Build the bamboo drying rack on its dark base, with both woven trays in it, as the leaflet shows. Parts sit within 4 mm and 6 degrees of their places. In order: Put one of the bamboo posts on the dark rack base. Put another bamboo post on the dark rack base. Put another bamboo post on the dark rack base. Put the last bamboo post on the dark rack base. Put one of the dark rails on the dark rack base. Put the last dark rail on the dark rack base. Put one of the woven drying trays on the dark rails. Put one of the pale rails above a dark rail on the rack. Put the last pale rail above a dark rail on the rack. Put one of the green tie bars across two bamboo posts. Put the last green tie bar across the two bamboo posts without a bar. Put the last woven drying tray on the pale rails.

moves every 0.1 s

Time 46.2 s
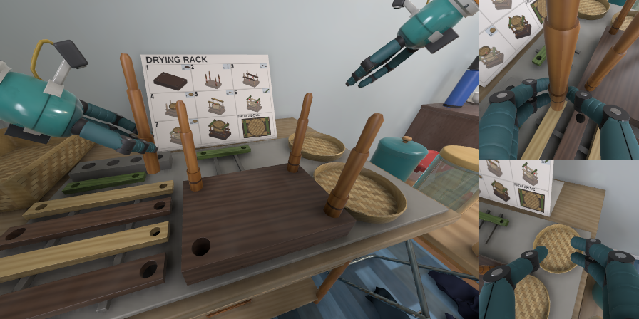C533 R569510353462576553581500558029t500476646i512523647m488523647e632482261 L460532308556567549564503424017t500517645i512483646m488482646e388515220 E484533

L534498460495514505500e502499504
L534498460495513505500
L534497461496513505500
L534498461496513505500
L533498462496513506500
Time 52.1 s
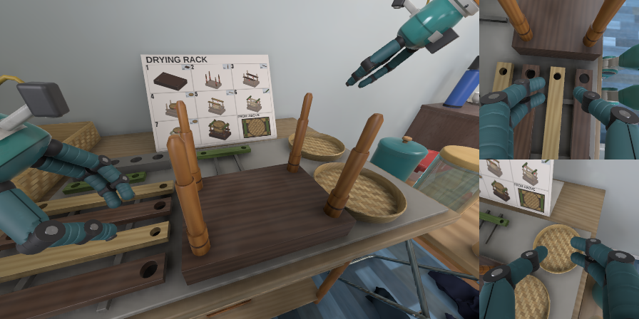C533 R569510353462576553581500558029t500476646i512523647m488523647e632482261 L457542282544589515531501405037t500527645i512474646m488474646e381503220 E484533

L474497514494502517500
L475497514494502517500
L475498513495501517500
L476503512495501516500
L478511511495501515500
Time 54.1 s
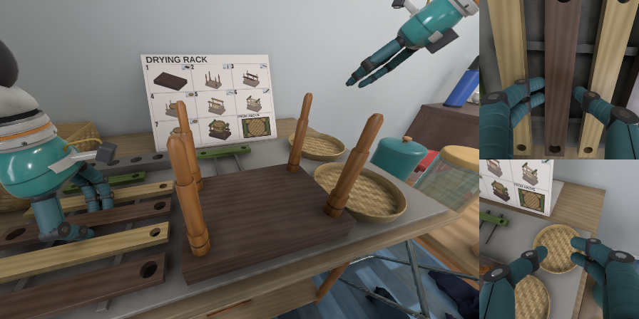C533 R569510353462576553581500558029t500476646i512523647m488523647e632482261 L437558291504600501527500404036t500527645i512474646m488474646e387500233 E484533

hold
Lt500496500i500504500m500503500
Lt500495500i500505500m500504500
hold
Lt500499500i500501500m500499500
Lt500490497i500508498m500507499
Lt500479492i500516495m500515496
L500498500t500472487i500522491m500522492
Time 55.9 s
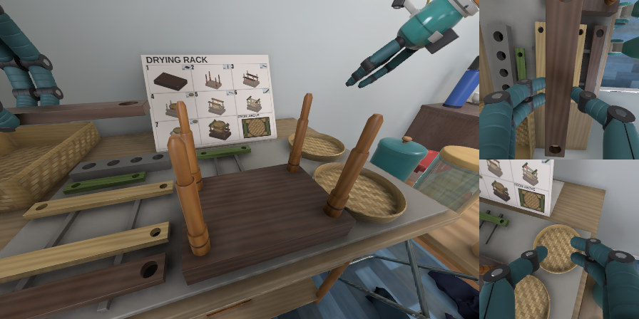C533 R569510353462576553581500558029t500476646i512523647m488523647e632482261 L441510292504600501527500404028t500522645i512477646m488477646e385469241 E484533

L537470512e524470526
L547484514e532480531
L551493516e537491532
L553498517
L553500516
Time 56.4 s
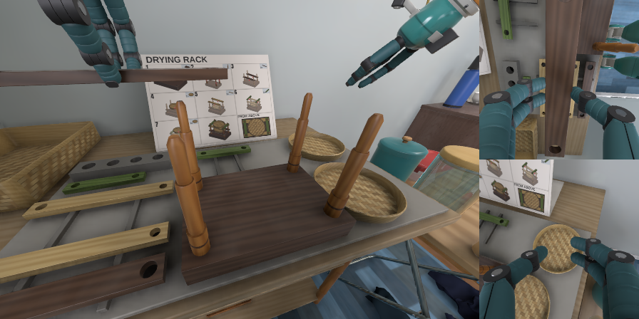C533 R569510353462576553581500558029t500476646i512523647m488523647e632482261 L468503300504600500527499404028t500522645i512477646m488477646e403460257 E484533

L552500515
L552500516
L553500516
L551500515
L546501514
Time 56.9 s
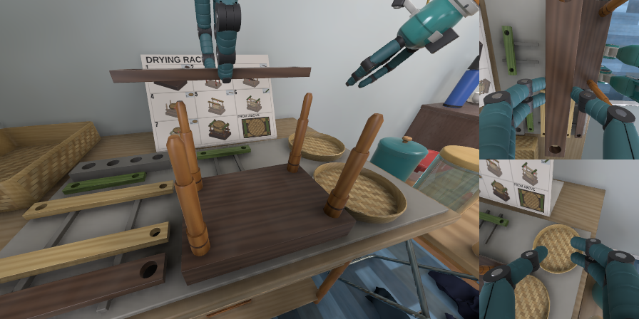C533 R569510353462576553581500558029t500476646i512523647m488523647e632482261 L496504309504600500527499404028t500522645i512477646m488477646e430458269 E484533

L534506511
L520511506
L508509503
hold
hold
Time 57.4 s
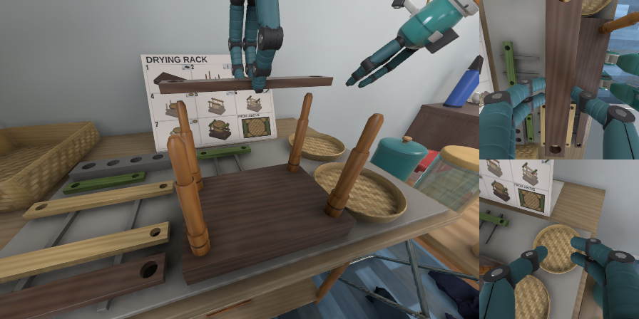C533 R569510353462576553581500558029t500476646i512523647m488523647e632482261 L504507312504600501527499404028t500522645i512477646m488477646e441459270 E484533

hold
L500507501501500500500
L499514503502500500500
L499519503
L499520501
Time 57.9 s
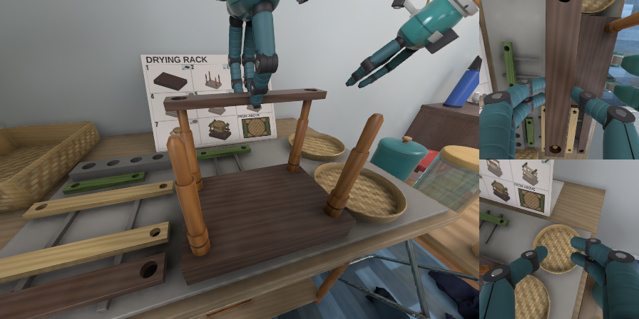C533 R569510353462576553581500558029t500476646i512523647m488523647e632482261 L504512312504600502527501404028t500522645i512477646m488477646e440462270 E484533

L500518500
L500515500
L500509500
hold
hold
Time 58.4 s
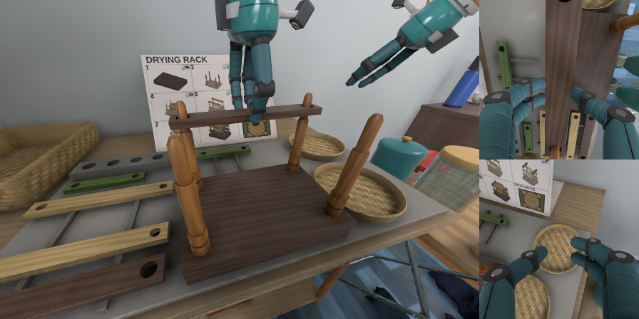C533 R569510353462576553581500558029t500476646i512523647m488523647e632482261 L504519312504600502527501404028t500522645i512477646m488477646e439465270 E484533

L500505499
L500510499501500501500
L500512500
L500512500
L500518500
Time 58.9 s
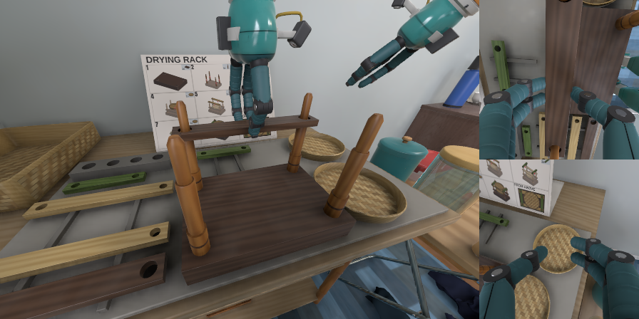C533 R569510353462576553581500558029t500476646i512523647m488523647e632482261 L504525312503600503527502404028t500522645i512477646m488477646e439468270 E484533

L500524500
L500528500
L500529500
L500525500
L500516500
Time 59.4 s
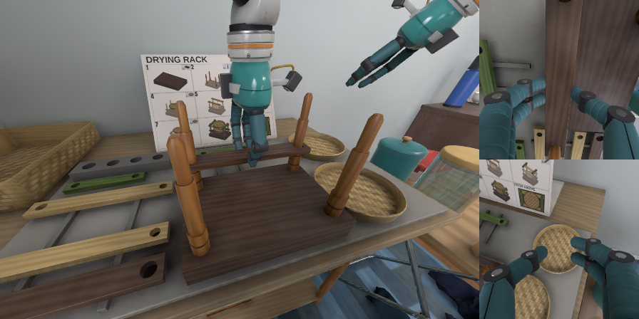C533 R569510353462576553581500558029t500476646i512523647m488523647e632482261 L504539312503600503527502404028t500522645i512477646m488477646e440475270 E484533

L500508500
hold
L500500500
hold
Lt500480492i500518494m500517494
Lt500493498i500506499m500506499
Lt500501500i500499500m500499500
Lt500502500i500498500m500498500
Lt500503500i500497500m500497500
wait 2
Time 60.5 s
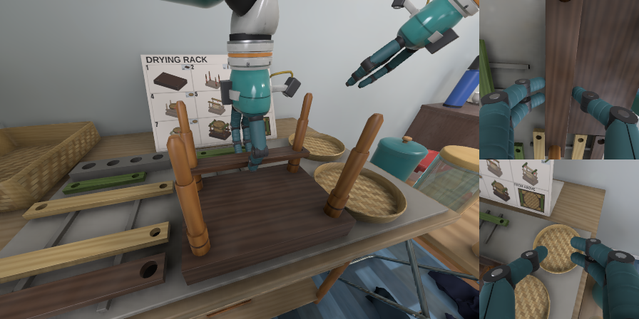C533 R569510353462576553581500558029t500476646i512523647m488523647e632482261 L503540312503600503527502404035t500526645i512474647m488473647e440477270 E484533

Lt500502500i500499500
L500498500
L499488499t500502500
L497475497m500499500
L490466489
L482462481
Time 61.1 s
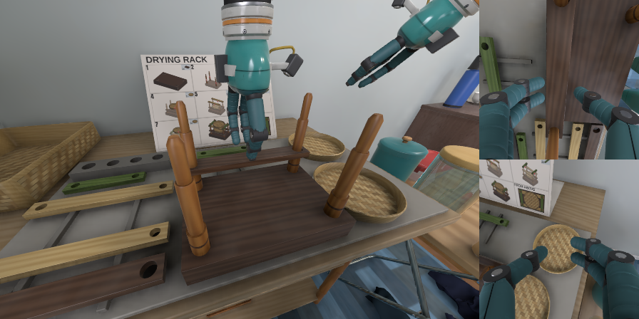C533 R569510353462576553581500558029t500476646i512523647m488523647e632482261 L501531310503600503527503404038t500528645i512473647m488473647e436471270 E484533

L478461477
L477462475
L477462474
L476461473498500500500
L473464472
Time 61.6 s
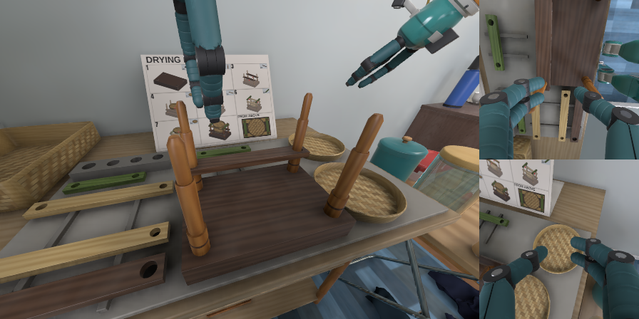C533 R569510353462576553581500558029t500476646i512523647m488523647e632482261 L489509296503600503527502404039t500529645i512473647m488473647e419460265 E484533

L470469471
L466480469499500499500
L462493468
L462510471
L464524476498500500500
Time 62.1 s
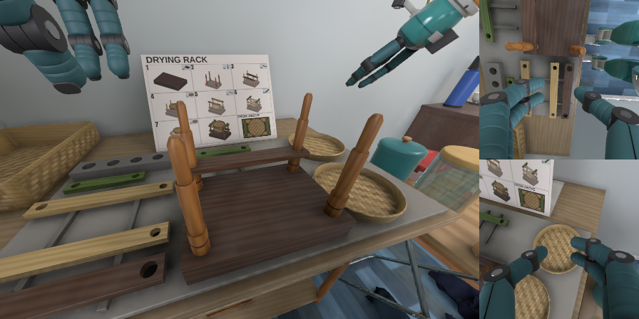C533 R569510353462576553581500558029t500476646i512523647m488523647e632482261 L472501281504600503527502404039t500529645i512473647m488473647e399458254 E484533

L468535481
L471540484
L473542486499500500500
L474543487
L474544487
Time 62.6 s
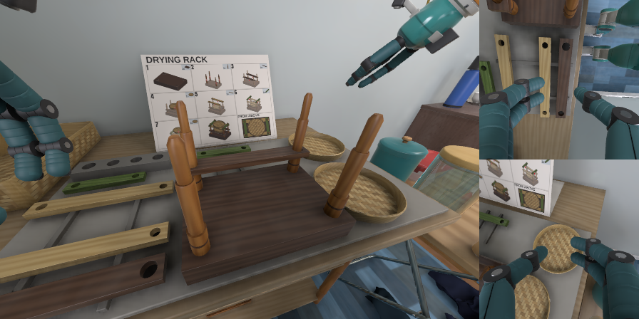C533 R569510353462576553581500558029t500476646i512523647m488523647e632482261 L454524270505600501527500404039t500529645i512473647m488473647e383470239 E484533

L474544487
L479543489
L485542492499500500500
L491535496
L497526499
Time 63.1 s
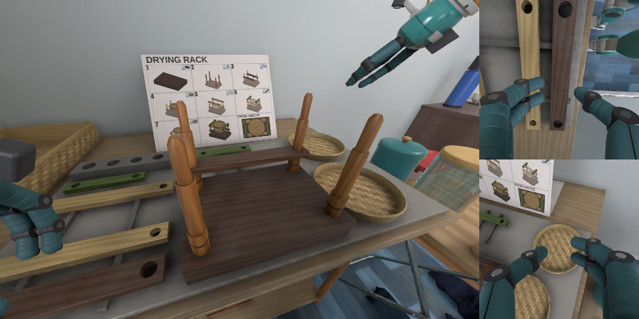C533 R569510353462576553581500558029t500476646i512523647m488523647e632482261 L444547265505600500527499404039t500529645i512473647m488473647e377481228 E484533

L500513500
hold
hold
hold
L500500500
L500504499
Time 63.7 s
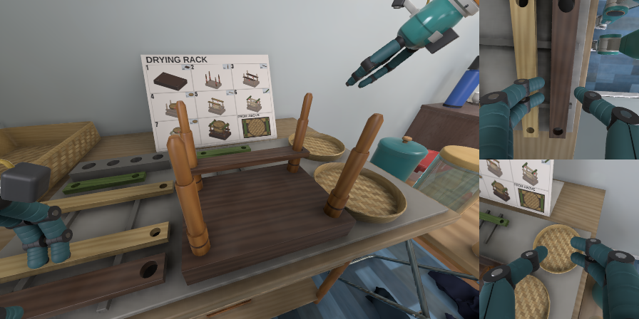C533 R569510353462576553581500558029t500476646i512523647m488523647e632482261 L443550265504600500527499404039t500529645i512473647m488473647e377483227 E484533

L501510497
L501514497
L501514498501500500500
L501512499
L501511500
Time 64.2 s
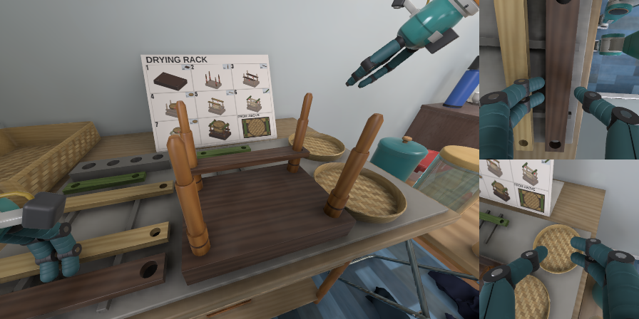C533 R569510353462576553581500558029t500476646i512523647m488523647e632482261 L444557264504600501527500404039t500529645i512473647m488473647e378486227 E484533

L500508500
hold
L500501500
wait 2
Lt500496500i500505500m500504500
hold
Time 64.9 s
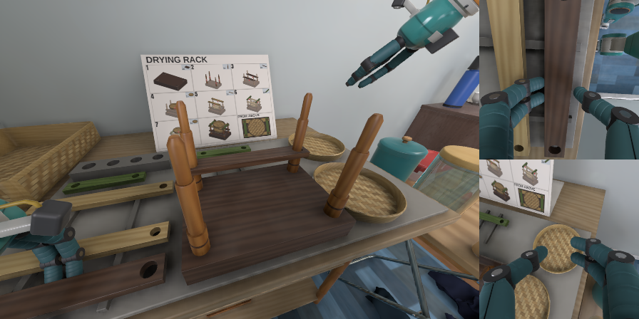C533 R569510353462576553581500558029t500476646i512523647m488523647e632482261 L444559264504600501527500404035t500527645i512475647m488474646e378488227 E484533

Lt500496500i500506500m500505500
Lt500496500i500506499m500505500
Lt500499500i500502499m500501500
Lt500489497i500509497m500507498
Lt500478491i500516494m500515494
Lt500472487i500522492m500521492
Li500522492
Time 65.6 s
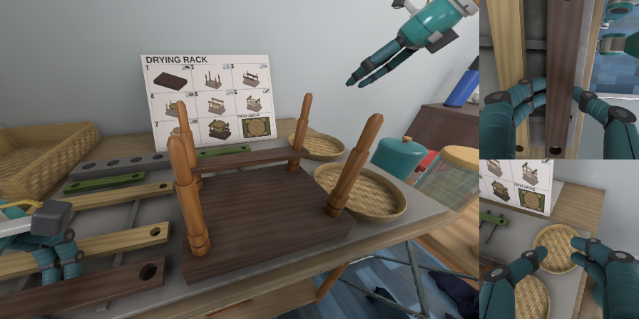C533 R569510353462576553581500558029t500476646i512523647m488523647e632482261 L444559264504600501527500404028t500523645i512478646m488478646e378488226 E484533

Lt500473488i500523491m500522492
L500493500
L500480500
L500467500
L500456500
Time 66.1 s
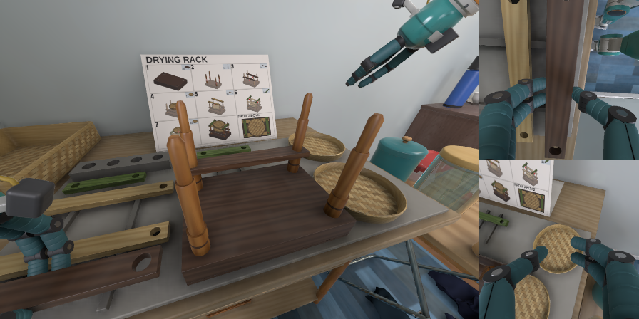C533 R569510353462576553581500558029t500476646i512523647m488523647e632482261 L444551264505600501527500404028t500523644i512478646m488478646e377483227 E484533

L500449500
L500445500
L500445500
L501446500
L508448501
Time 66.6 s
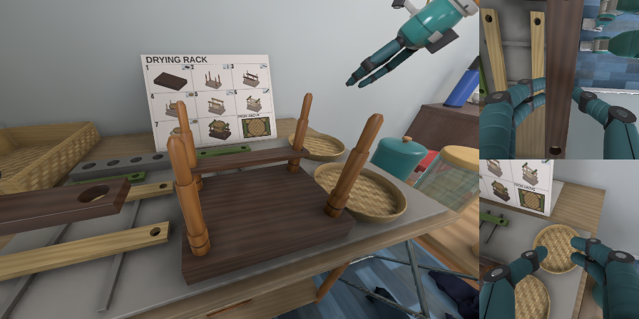C533 R569510353462576553581500558029t500476646i512523647m488523647e632482261 L444521264504600501527500404028t500523644i512478646m488478646e376467228 E484533

L519452505
L532463509e523480533
L544477512e532486542
L551489514e539493545
L552497515e542498542
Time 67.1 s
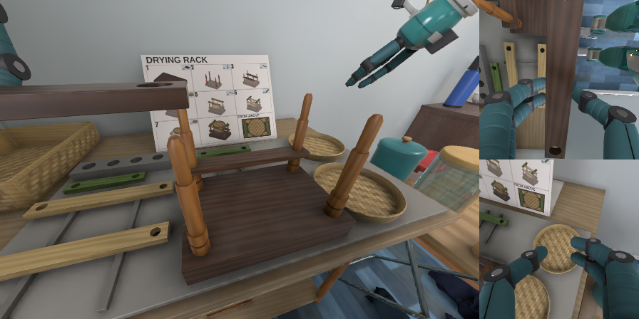C533 R569511353462576553581500558029t500476646i512523647m488523647e632482261 L463504269504600500527499404028t500523644i512478646m488478646e391458247 E484533

L552499515e545498538
L552500514e546498533
L554500514e548497529
L553500514
L553500514
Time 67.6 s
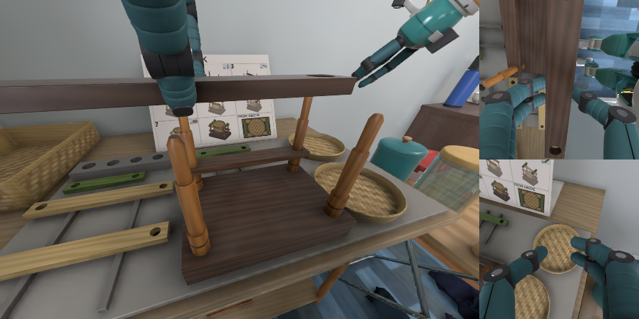C533 R569510353462576553581500558029t500476646i512523647m488523647e632482261 L492504277504600500527499404028t500523644i512478646m488478646e418456265 E484533

L551500513
L541504511
L526510507
L513510504
L504505502
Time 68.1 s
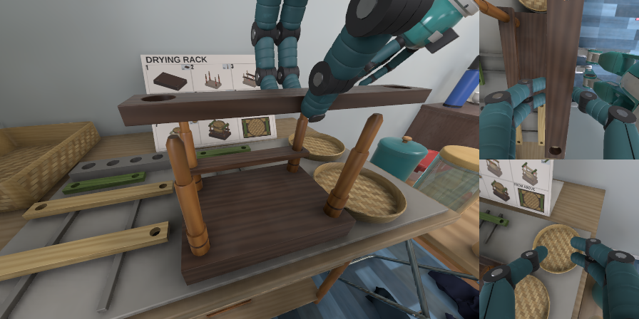C533 R569510353462576553581500558029t500476646i512523647m488523647e632482261 L511507282504600500527499404028t500523644i512478646m488478646e436457270 E484533

L500501500
hold
hold
L500507502501500499500
L500514503502499499500
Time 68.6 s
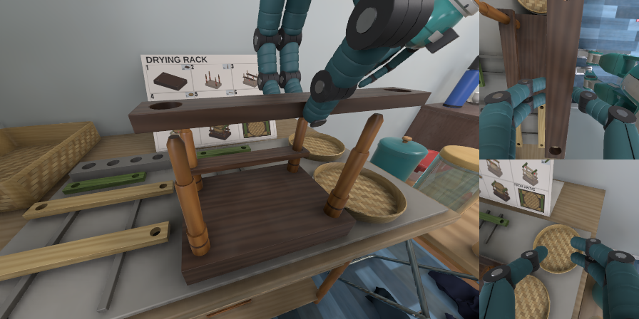C533 R569510353462576553581500558029t500476646i512523647m488523647e632482261 L512508283505600501527500404028t500523644i512478646m488478646e436458270 E484533

L499519503
L500520501
L500519500
L500516500
L500509500
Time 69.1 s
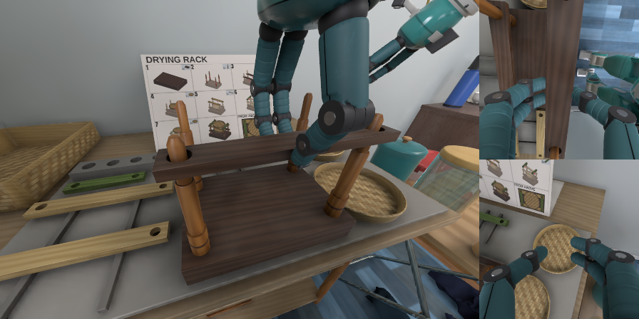C533 R569510353462576553581500558029t500476646i512523647m488523647e632482261 L511518283505600502528501404028t500523644i512478646m488478646e435463270 E484533

hold
hold
hold
L500505500501500501500
L499510500501500502500
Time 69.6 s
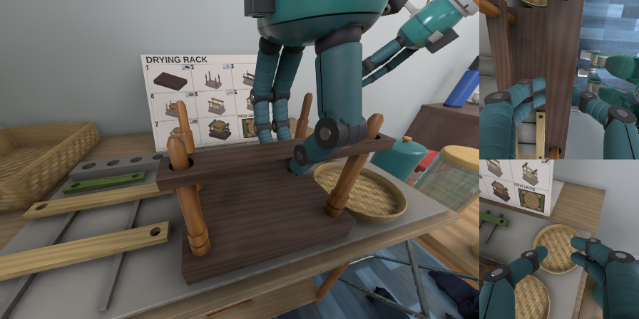C533 R569510353462576553581500558029t500476646i512523647m488523647e632482261 L511521283504600503528502404028t500523644i512478646m488478646e435464270 E484533

L499512500
L500513500
L500518500
L500523501
L500528501
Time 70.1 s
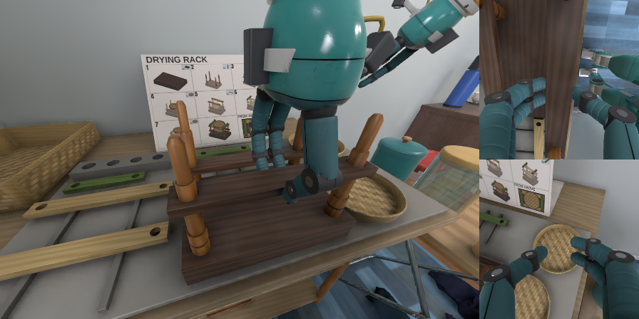C533 R569510353462576553581500558029t500476646i512523647m488523647e632482261 L511530283503600503528502404028t500523644i512478646m488478646e436469270 E484533

L500529500
L500524500
L500517500
L500509500
hold
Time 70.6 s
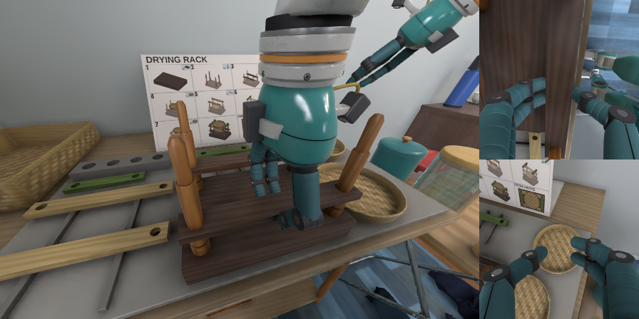C533 R569510353462576553581500558029t500476646i512523647m488523647e632482261 L511541283503600503528502404028t500523644i512478646m488478646e436475270 E484533

hold
R502504501497503501500t500504500i500496500m500496500 Lt500480492i500518494m500517494
R505508501493507501500t500505500i500495500m500495500 Lt500493498i500506499m500506499
R507511502490510502500t500505500i500495500m500495500 Lt500501500i500499500m500499500
R508514503488512502500t500501500i500499500m500499500 Lt500502500i500498500m500498500
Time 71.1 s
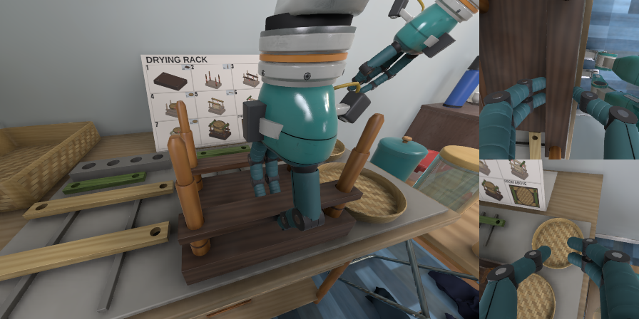C533 R571514353465580549586507550021t500481646i512519647m488519647e631483262 L511541283503600503528502404030t500524645i512477647m488477647e436475270 E484533

R508516503488513502500t500509497i500494498m500494498 Lt500503500i500497500m500497500
R509516503488513502500t500502500i500497500m500497500 L500499500t500502500
R509516503487513502500t500508497i500494498m500494498 L499488500
R509516503487514502500t500498501i500500501m500500501 L495474501i500498500m500499500
R508517502487514502500 L484465504t500501501m500499500
